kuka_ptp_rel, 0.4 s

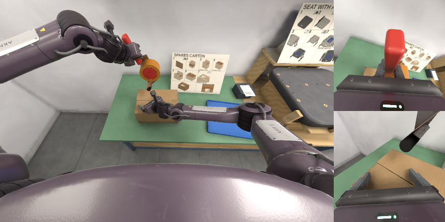R joints 59 20 -99 87 2 -33 74, 566 128 910, 66 55 -50, 65 -76 1, 110. L joints 102 52 -91 109 -54 -25 -31, 634 143 1175, 76 -21 -61, 0 -95 32, 22. Torso joints 791. Base. Head 0 57. Camera 124 1 1488, 54 0 -84, 0 -100 0

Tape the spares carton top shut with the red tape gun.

R: PTP_REL {A1 0.01, A2 0.00, A3 0.00, A4 0.09, A5 0.01, A6 -0.09, A7 -0.02}
L: PTP_REL {A1 1.35, A2 -24.12, A3 -0.19, A4 -10.24, A5 -11.30, A6 -7.04, A7 11.62}
L: GRIP(0.0)
